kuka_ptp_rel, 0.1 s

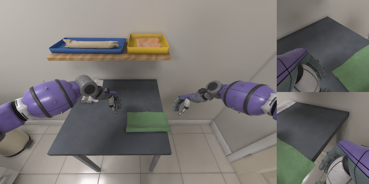R joints 95 50 -98 66 127 -47 -9, 529 -227 47, -44 45 -78, 89 33 -31, 27, tips 15 26 124, 21 67 125, 4 68 125, -13 68 121. L joints 83 46 -72 95 69 -57 40, 517 116 83, -32 -27 -91, -93 24 26, 24, tips 15 -27 125, 21 -67 125, 4 -66 125, -12 -67 122. Torso joints 435. Base. Head 0 45. Camera 166 0 560, 71 0 -70, 0 -100 0

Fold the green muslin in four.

R: PTP_REL {A1 -2.22, A2 0.18, A3 4.10, A4 0.21, A5 -3.20, A6 -1.23, A7 1.37}
R: GRIP(27.1)
L: PTP_REL {A1 0.03, A2 0.03, A3 0.01, A4 0.09, A5 -0.02, A6 -0.03, A7 0.06}
L: GRIP(24.4)
